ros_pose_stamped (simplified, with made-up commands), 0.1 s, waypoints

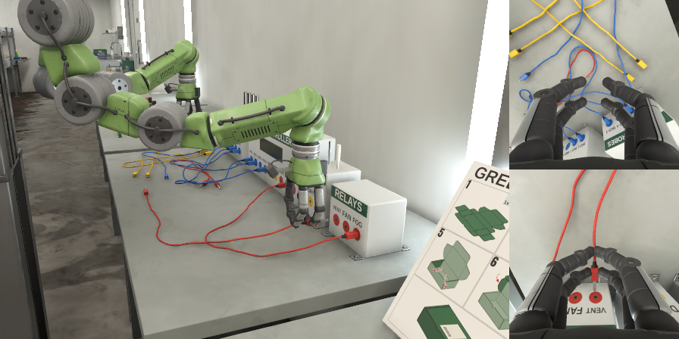R 547 -401 59, -1 1 -100, 0 100 1, 0, tips 18 -5 147, 18 5 147, -18 12 146, -18 -11 146. L 469 372 147, 0 0 -100, 67 74 0, 23, tips 18 19 147, 18 -19 147, -18 -19 147, -18 19 146. Base. Camera 117 -1219 454, 34 89 -29, 93 -36 0
right_pose: {position: {x: 0.5474, y: -0.4007, z: 0.0593}, orientation: {x: 0.001, y: -1.000, z: -0.003, w: 0.005}}
right_gripper: {position: 0.0000}
right_thumb: {thumb_x: 0.0184, thumb_y: -0.0050, thumb_z: 0.1467}
right_index: {index_x: 0.0184, index_y: 0.0053, index_z: 0.1473}
right_middle: {middle_x: -0.0184, middle_y: 0.0119, middle_z: 0.1458}
right_ring: {ring_x: -0.0184, ring_y: -0.0110, ring_z: 0.1458}
left_pose: {position: {x: 0.4685, y: 0.3716, z: 0.1467}, orientation: {x: 0.358, y: 0.934, z: 0.000, w: 0.000}}
left_gripper: {position: 0.0228}
left_thumb: {thumb_x: 0.0183, thumb_y: 0.0194, thumb_z: 0.1468}
left_index: {index_x: 0.0184, index_y: -0.0194, index_z: 0.1468}
left_middle: {middle_x: -0.0184, middle_y: -0.0189, middle_z: 0.1469}
left_ring: {ring_x: -0.0184, ring_y: 0.0192, ring_z: 0.1464}
base: {forward: 0.0000, left: 0.0000, turn_left: 0.000}

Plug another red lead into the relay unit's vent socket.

right_pose: {position: {x: 0.5610, y: -0.4016, z: 0.0543}, orientation: {x: 0.001, y: -1.000, z: 0.000, w: -0.001}}
right_gripper: {position: 0.0001}
right_thumb: {thumb_x: 0.0184, thumb_y: 0.0168, thumb_z: 0.1346}
right_index: {index_x: 0.0184, index_y: -0.0260, index_z: 0.1272}
right_middle: {middle_x: -0.0184, middle_y: -0.0155, middle_z: 0.1309}
right_ring: {ring_x: -0.0184, ring_y: 0.0171, ring_z: 0.1302}
left_pose: {position: {x: 0.4677, y: 0.3728, z: 0.1463}, orientation: {x: 0.358, y: 0.934, z: -0.001, w: 0.001}}
left_gripper: {position: 0.0234}
left_thumb: {thumb_x: 0.0182, thumb_y: 0.0200, thumb_z: 0.1466}
left_index: {index_x: 0.0184, index_y: -0.0190, index_z: 0.1462}
left_middle: {middle_x: -0.0184, middle_y: -0.0188, middle_z: 0.1469}
left_ring: {ring_x: -0.0184, ring_y: 0.0192, ring_z: 0.1463}
base: {forward: 0.0002, left: 0.0002, turn_left: 0.001}
